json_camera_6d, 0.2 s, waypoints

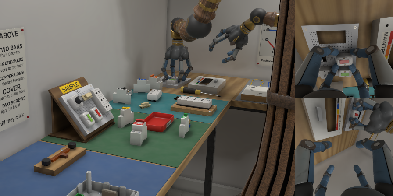R 390 -250 2123, -51 50 70, -19 -86 48, 109, tips 0 -64 179, 64 0 179, 0 65 179, -64 0 179. L 155 -107 2156, -2 96 27, 96 -6 26, 58, tips 0 40 178, 37 1 177, -1 -37 177, -36 0 176. Camera 526, 3 -96 -28
{"right": {"position": [0.390, -0.250, 2.123], "rotation": [-0.840, -0.109, -0.531, -0.189, -0.859, 0.476], "gripper": 0.109, "thumb": [0.000, -0.064, 0.179], "index": [0.064, 0.000, 0.179], "middle": [0.000, 0.065, 0.179], "ring": [-0.064, 0.000, 0.179]}, "left": {"position": [0.155, -0.107, 2.156], "rotation": [-0.267, -0.269, 0.925, 0.964, -0.057, 0.261], "gripper": 0.058, "thumb": [0.000, 0.040, 0.178], "index": [0.037, 0.001, 0.177], "middle": [-0.001, -0.037, 0.177], "ring": [-0.036, 0.000, 0.176]}}

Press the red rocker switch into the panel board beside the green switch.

{"right": {"position": [0.390, -0.250, 2.123], "rotation": [-0.840, -0.110, -0.531, -0.189, -0.859, 0.476], "gripper": 0.109, "thumb": [0.000, -0.065, 0.179], "index": [0.065, 0.000, 0.179], "middle": [0.000, 0.065, 0.179], "ring": [-0.065, 0.000, 0.179]}, "left": {"position": [0.156, -0.110, 2.155], "rotation": [-0.266, -0.270, 0.925, 0.964, -0.057, 0.261], "gripper": 0.058, "thumb": [0.000, 0.041, 0.178], "index": [0.037, 0.001, 0.177], "middle": [-0.001, -0.038, 0.177], "ring": [-0.037, 0.000, 0.177]}}
